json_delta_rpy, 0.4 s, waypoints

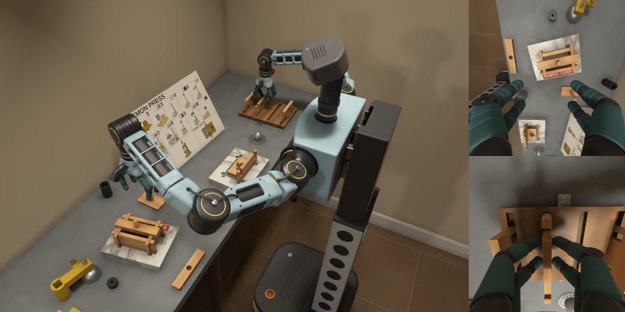R 475 -471 63, 0 0 -100, -100 1 0, 16, tips 19 -15 131, 19 17 131, -19 16 131, -19 -15 132. L 462 430 283, 0 0 -100, 100 -1 0, 70, tips 19 43 131, 19 -43 131, -19 -43 131, -19 43 131. Base. Camera -170 977 1113, 37 -65 -67, -88 -48 -1

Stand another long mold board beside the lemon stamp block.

{"right": {"grip": 0.00, "thumb": {"thumb_x": 0.0, "thumb_y": 8.2, "thumb_z": -2.1}, "index": {"index_x": 0.0, "index_y": -9.7, "index_z": -2.2}, "middle": {"middle_x": 0.0, "middle_y": -9.0, "middle_z": -2.8}, "ring": {"ring_x": 0.0, "ring_y": 10.8, "ring_z": -3.1}}, "left": {"thumb": {"thumb_x": 0.0, "thumb_y": -0.2, "thumb_z": 0.0}, "middle": {"middle_x": 0.0, "middle_y": 0.1, "middle_z": 0.1}, "ring": {"ring_x": 0.0, "ring_y": 0.4, "ring_z": 0.0}}}
